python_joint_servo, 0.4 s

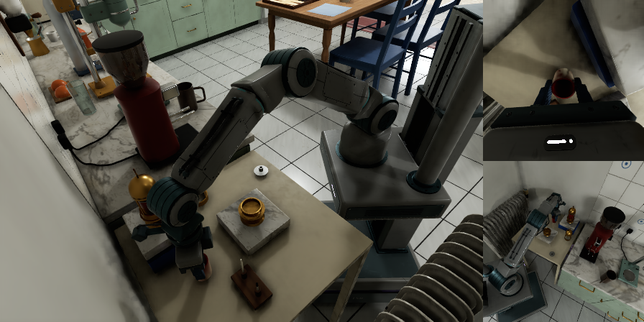R joints -29 50 24 65 -19 69 40, 543 425 844, -1 1 -100, 20 -98 -1, 43. Torso joints 389. Base. Camera 382 726 1441, 9 -73 -68, -100 -3 -9
arm.servo_j([-0.501, 0.865, 0.420, 1.136, -0.329, 1.204, 0.706])
arm.gripper.move(0.043)
torso.move(0.389)
base.move(0.000, 0.000, 0.000)

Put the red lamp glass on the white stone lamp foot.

arm.servo_j([-0.491, 0.808, 0.428, 1.152, -0.312, 1.244, 0.701])
arm.gripper.move(0.039)
